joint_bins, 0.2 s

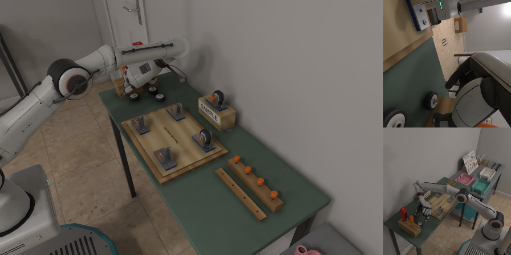R joints -12 57 42 -23 153 114, 634 294 69, -4 67 -74, -100 -8 -1, 40, tips 22 24 176, 22 109 178, 9 62 105, -14 57 94, -30 55 84. Torso joints 356. Base. Camera 321 -718 665, 39 68 -62, 85 -52 -3

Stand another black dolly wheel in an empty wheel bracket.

124 130 129 144 119 142 75 128 128 128 128 128 128 128 128 128 128 128 128 128 128 128 128 128 128 128
